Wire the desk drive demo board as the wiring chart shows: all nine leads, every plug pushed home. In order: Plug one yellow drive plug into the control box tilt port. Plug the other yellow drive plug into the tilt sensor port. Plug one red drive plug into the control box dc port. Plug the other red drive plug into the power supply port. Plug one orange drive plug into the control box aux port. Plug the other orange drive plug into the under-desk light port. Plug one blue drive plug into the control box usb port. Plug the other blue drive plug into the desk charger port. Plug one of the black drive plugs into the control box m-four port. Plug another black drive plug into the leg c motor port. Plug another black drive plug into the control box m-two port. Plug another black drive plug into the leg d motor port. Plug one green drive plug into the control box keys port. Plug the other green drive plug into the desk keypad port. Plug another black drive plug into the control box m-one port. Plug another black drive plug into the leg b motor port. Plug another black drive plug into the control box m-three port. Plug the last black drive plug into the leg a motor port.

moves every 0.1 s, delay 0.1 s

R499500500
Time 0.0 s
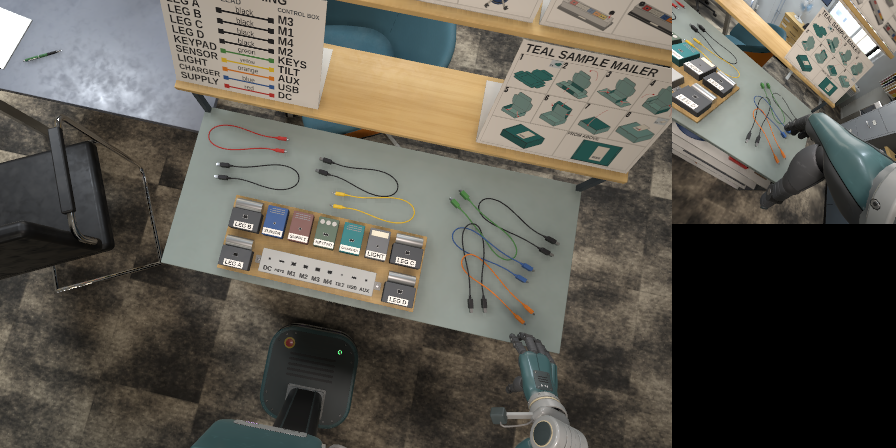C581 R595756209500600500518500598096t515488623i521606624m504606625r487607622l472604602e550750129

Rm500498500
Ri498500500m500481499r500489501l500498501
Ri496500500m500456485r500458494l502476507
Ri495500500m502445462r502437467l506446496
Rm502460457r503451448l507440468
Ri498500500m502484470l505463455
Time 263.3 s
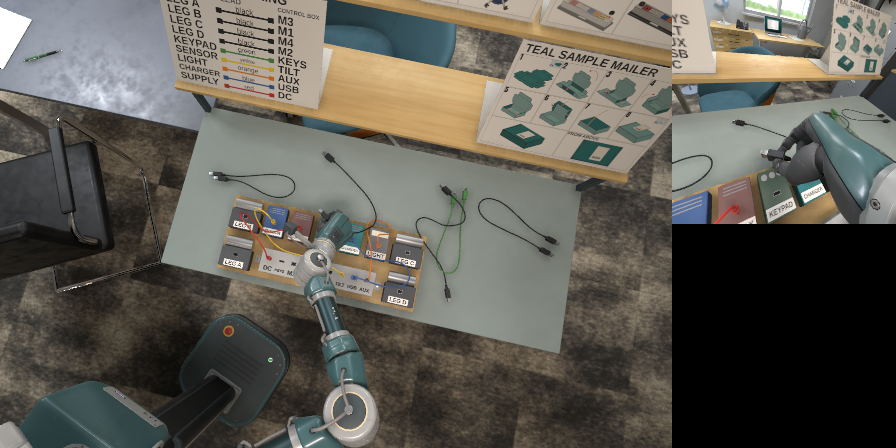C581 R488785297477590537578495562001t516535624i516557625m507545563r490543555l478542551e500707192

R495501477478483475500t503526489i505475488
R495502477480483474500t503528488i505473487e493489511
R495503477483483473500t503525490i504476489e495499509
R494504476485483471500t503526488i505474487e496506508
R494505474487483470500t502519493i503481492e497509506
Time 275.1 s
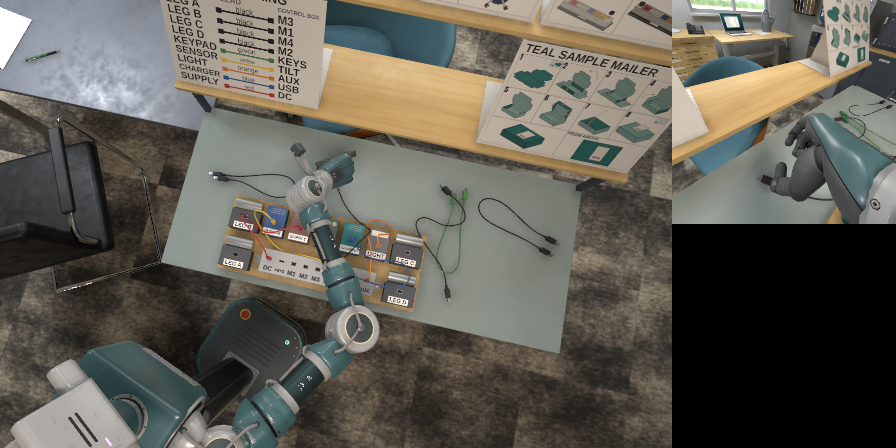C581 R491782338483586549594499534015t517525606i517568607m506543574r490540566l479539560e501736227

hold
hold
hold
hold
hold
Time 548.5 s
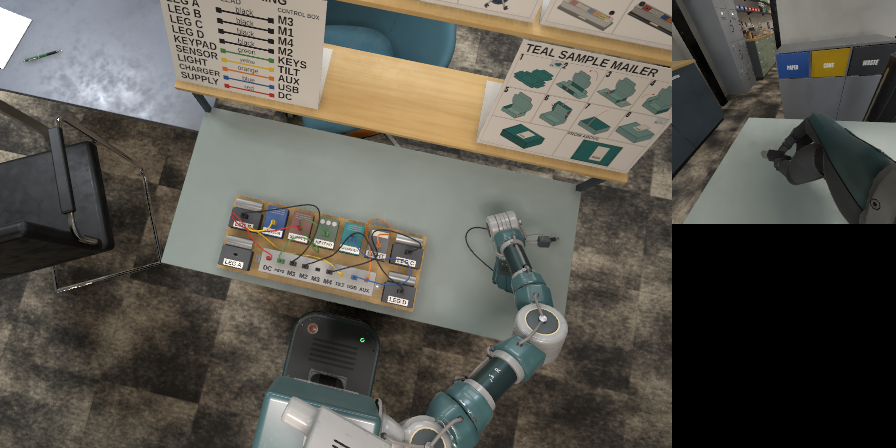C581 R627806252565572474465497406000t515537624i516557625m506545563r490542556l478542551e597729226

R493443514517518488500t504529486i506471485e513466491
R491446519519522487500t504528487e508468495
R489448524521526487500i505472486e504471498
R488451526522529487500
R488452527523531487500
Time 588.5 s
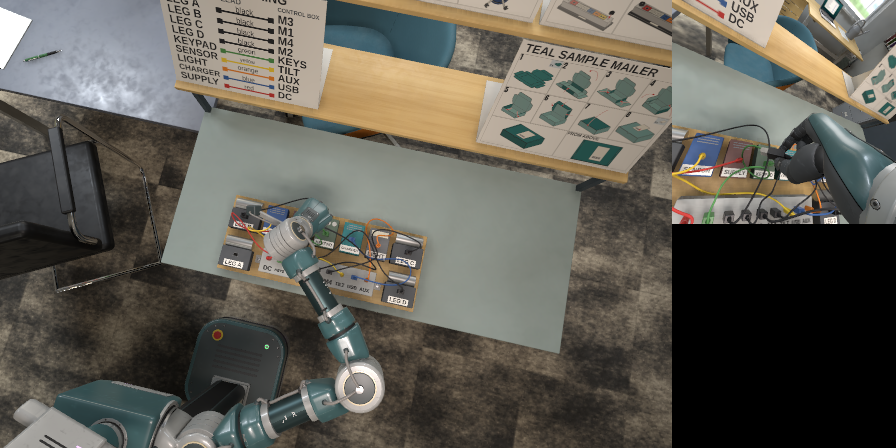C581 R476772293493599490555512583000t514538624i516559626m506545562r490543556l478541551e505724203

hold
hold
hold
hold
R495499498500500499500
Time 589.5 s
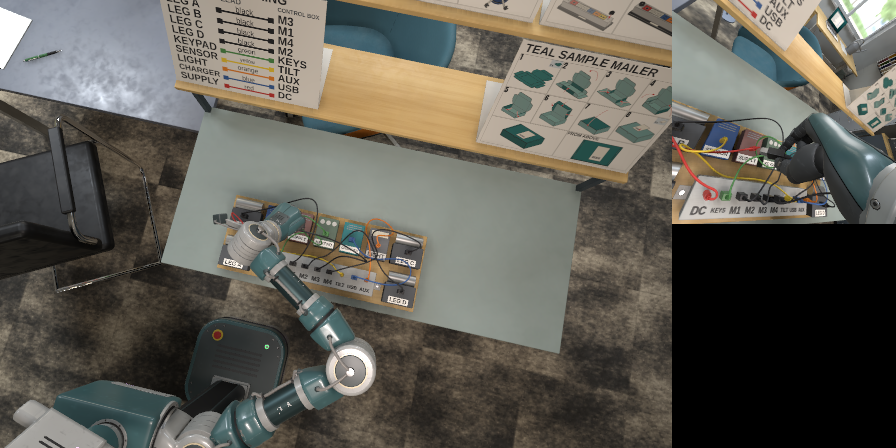C581 R459772287512598482548510587000t514538624i516559626m506545562r490543556l478541551e500721212

R438501482491484472500e451479554
R438503481492484472500e437471553
R439506481493485472500e425462548
R443517481495486473500e414469543
R451531483497487475500e415495538
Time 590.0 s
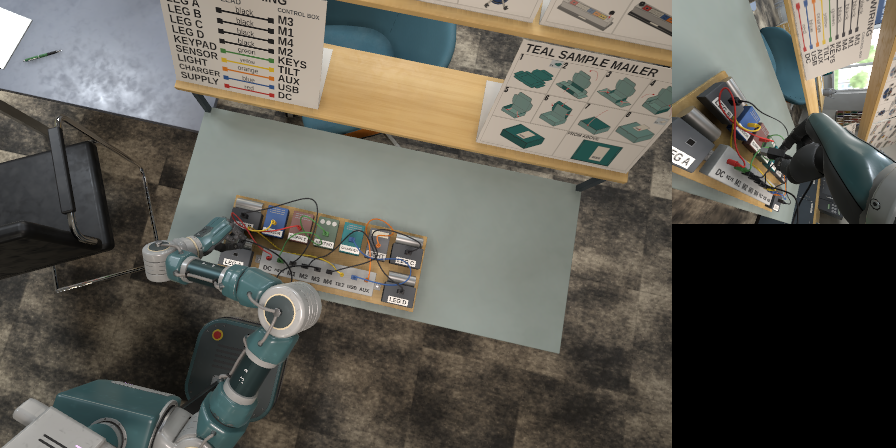C581 R432773279557579479528505596000t514538624i516559626m506545562r490543556l478541551e471707239

R466546488498489480500e434520530
R481553493499492487500e454535522
R493549496499496493500e474535514
R498539498e487528508
R499523499
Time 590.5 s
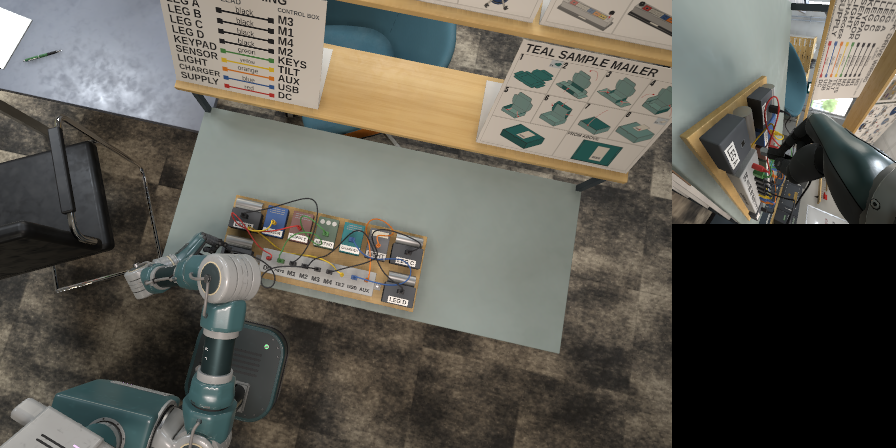C581 R418796275582556488513502599000t514538624i516559626m506545562r490543556l478541551e440715253

hold
hold
hold
hold
R500500499
hold
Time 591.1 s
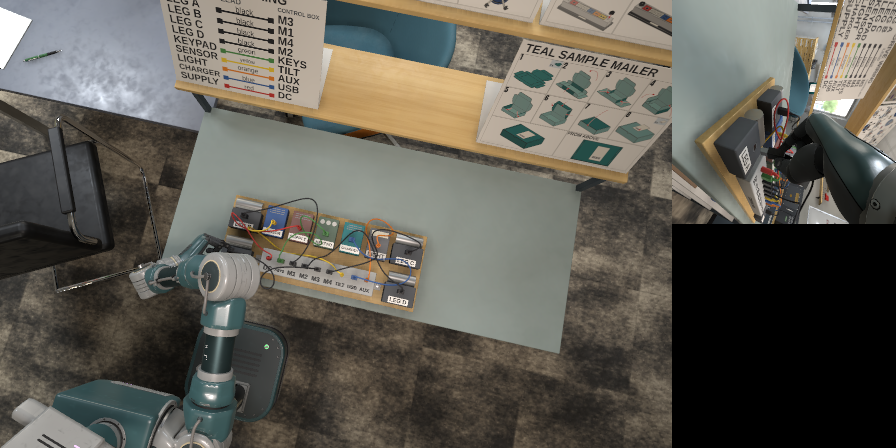C581 R418800275582556488512502599000t514538624i516559626m506545562r490543556l478541551e439720254

R500500499
hold
hold
R500503499507502499500e500512502
R500506499512503498500e499522503
R500508499509503498500e500522502
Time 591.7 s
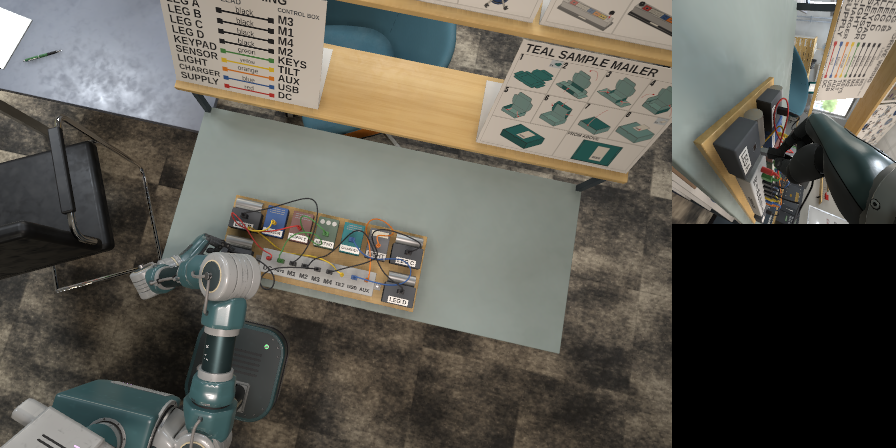C581 R419801275582556490513499599000t514538624i516559626m506545562r490543556l478541551e439721255

R500507499e499512501
R499506499
R499505499
hold
hold
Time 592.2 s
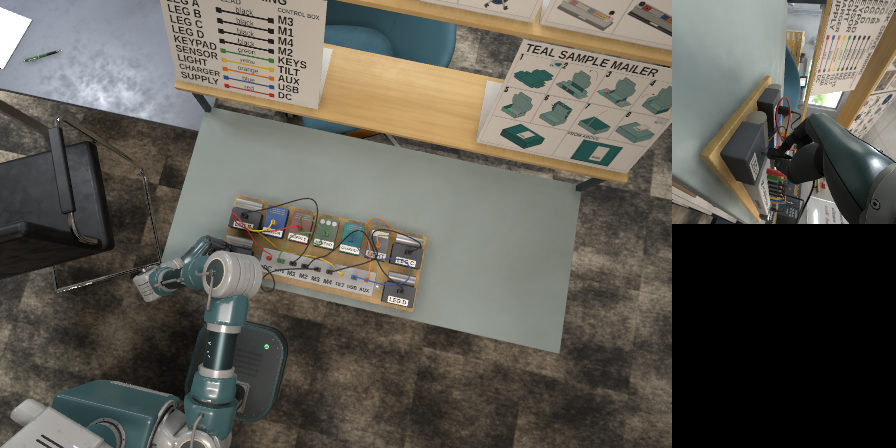C581 R419804275583556492516491598000t514538624i516559626m506545562r490543556l478541551e439728255

hold
R499503498501500500500t508539477i509462477
R499506496502500499500t508541475i509460475
R498509495503500499500t509541475i510459474
R498511494503500500500e492507501
R498511493503499500500e490505501
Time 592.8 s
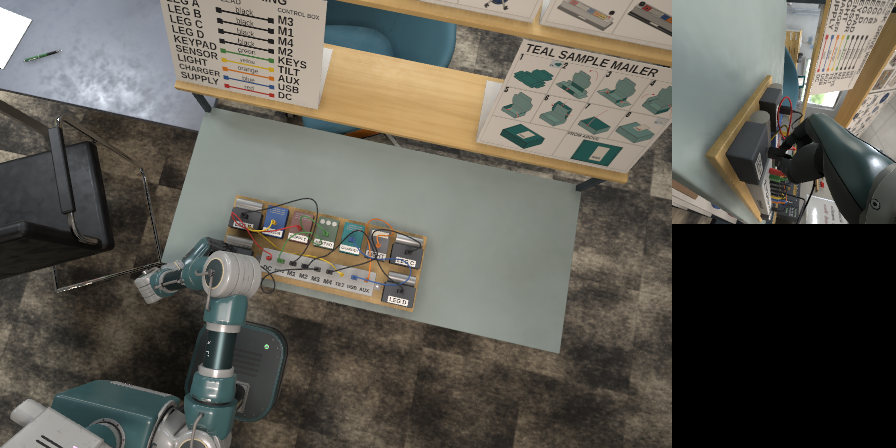C581 R419806274583555493516489598000t514539623i516559626m506545562r490543556l478541551e438730255

R499512493503499500500t509537478i510455472e489505501
R499512494502500500500t510533480i511452470e493506501
R499510495i512450469e493505502
R498510494500500500500e494505501
R498510494t510531480i511450471e495505501
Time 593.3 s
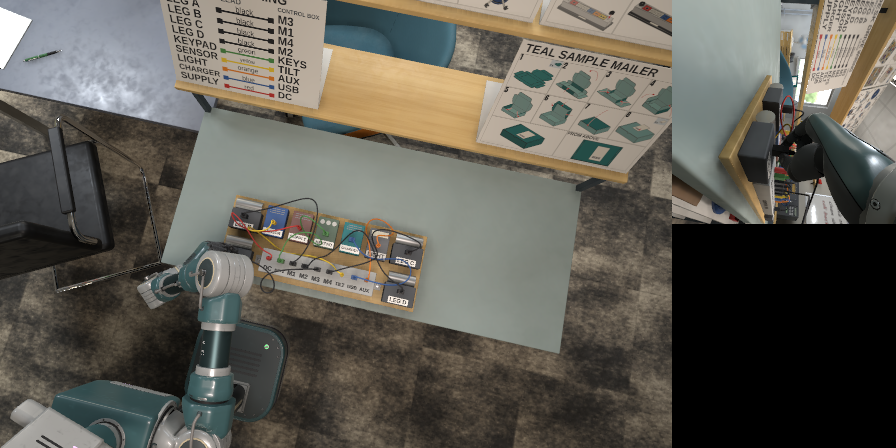C581 R419809273584554497515481597000t510547620i515566626m506545562r490543556l478541551e433730256

R498510493499500501500e495506501
R498509493499500501500e496504501
R498508494499500501500e497503500
Rt513525484
R498506495
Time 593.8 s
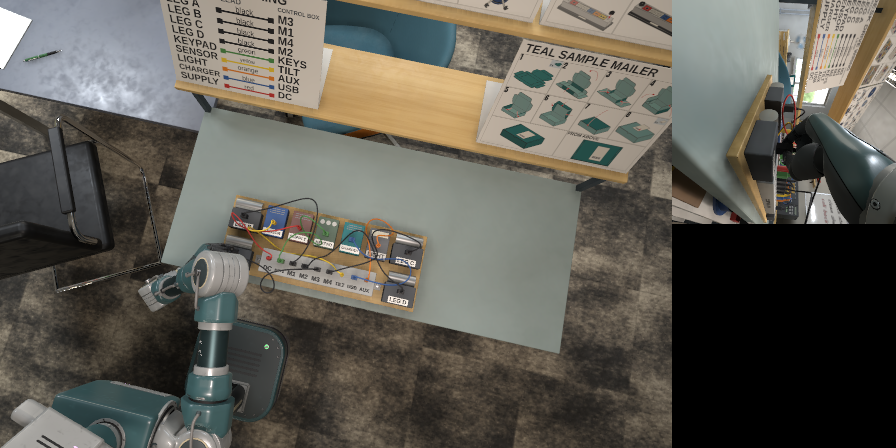C581 R419810272584554499515478596000t507552618i514570627m506546562r490543556l478541551e431731256

hold
R498505496t509519489i508456482
R499501503499500500500t503507497i502484497
R501497509500500500500t500499500i500501500
R501496508501500500500t501500499i500503500
R500496505t501501499i499505500
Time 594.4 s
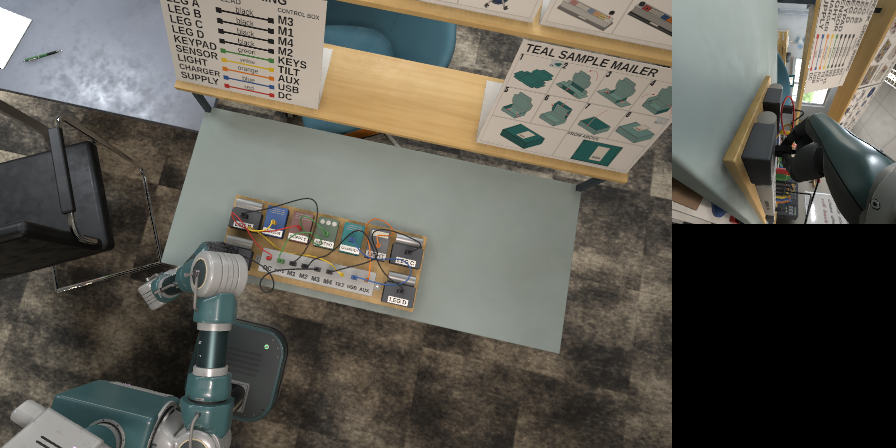C581 R419810273584554499515478596000t506546620i514569627m506545562r490543556l478541551e431730256

R496495503t501503498i500504500
R491492502t502497499i500504499m500499502r500499501l500499501
R484487502t505489502i501499499m500498506r500497503l501497503e488489500
R480482502t508485503i501495499m500498507r500498506l501498505e483484499
R479476502t507487504i501493500m500499507r500499504e483478498
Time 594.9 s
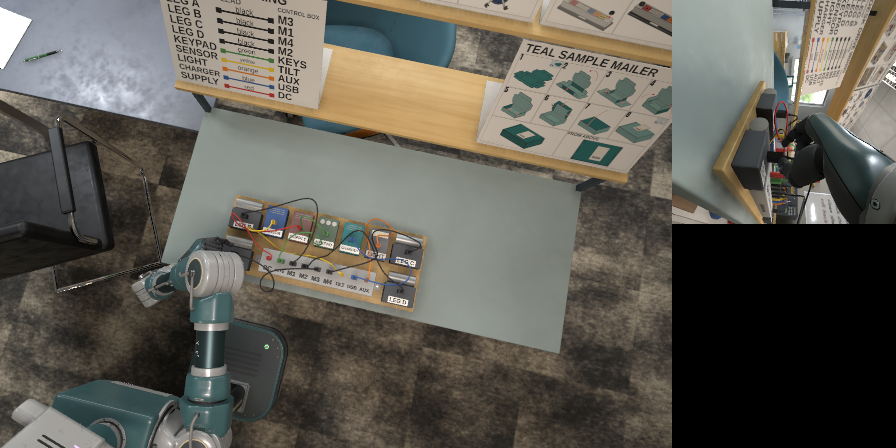C581 R415805275584554499515477596007t510537621i514573626m506544566r490540558l478539553e429728256

R481469501t503494502m500500506r500500503e487473497
R486458501500499501500i500497500r500500502l500501503e495464495
R491450499500498501500r500500502e504458492
R493444498500494503500i500499499r500500502l500500503e516456489
R491442495500489505500m500500501r500500502e525460487
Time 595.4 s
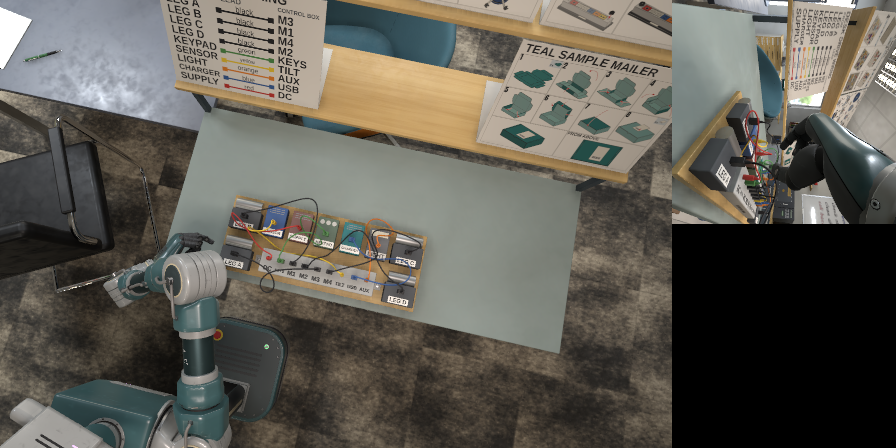C581 R407788276584555501514477596013t515528624i515567626m506543573r490540563l478540557e424711254

R484445489500485507500i500499500r500500502e525465486
R475451483500484508500r500500502e519474488
R464462476499483508500
R458473471499482508500
R455482468499483508500
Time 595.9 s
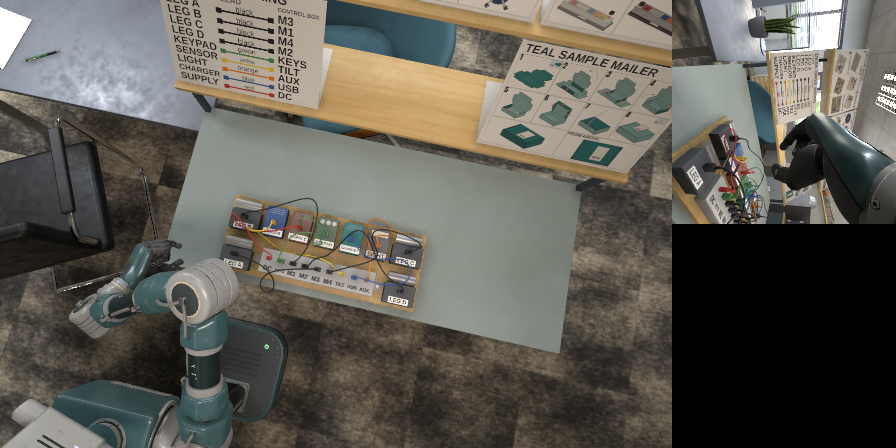C581 R394761269571566523489478597012t515528624i515566626m506543574r490540566l478539559e434695247

R455487469498486507500e477488495
R461491473498489505500e475488494
R469493478499493503500e478493496
R482497487499496502500e488499499
hold
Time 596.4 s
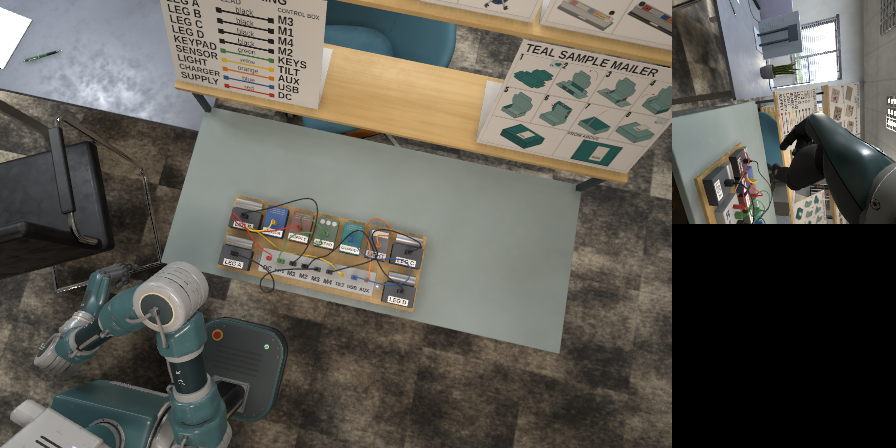C581 R374755256558573536470478593012t515528624i515566626m506543574r490540566l478539559e423690245

R500500499
hold
hold
hold
hold
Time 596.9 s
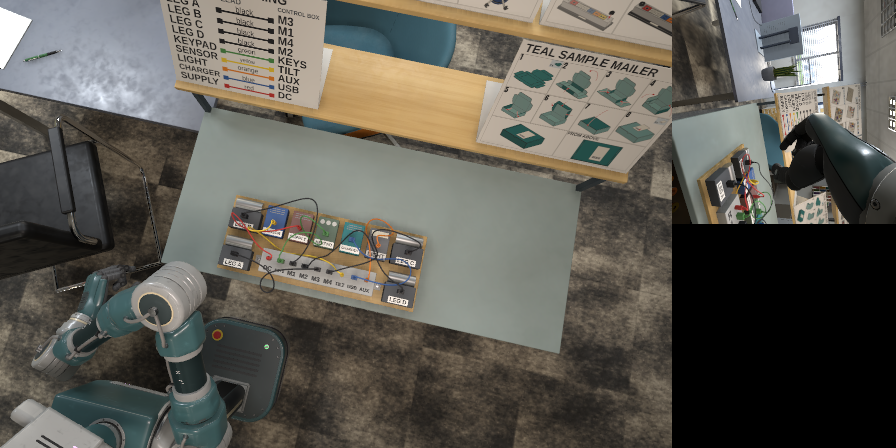C581 R374755256558573536470479593012t515528624i515566626m506543574r490540566l478539559e422690245

hold
hold
hold
hold
hold
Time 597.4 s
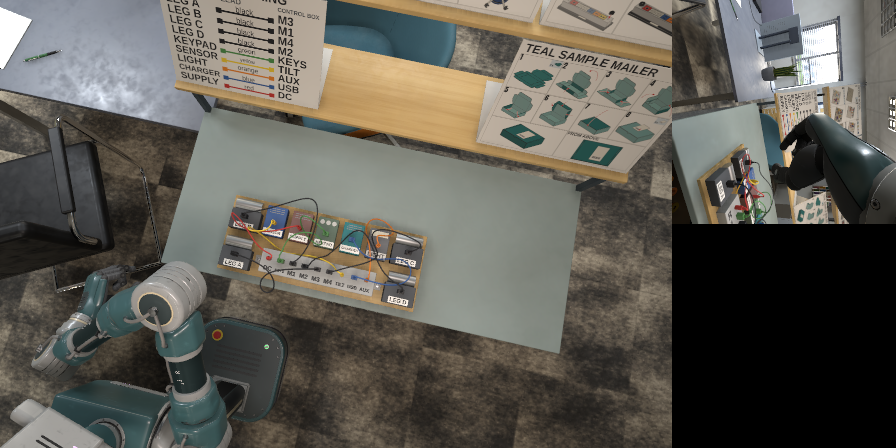C581 R374755256558573536470479593012t515528624i515566626m506543574r490540566l478539559e422690245

done
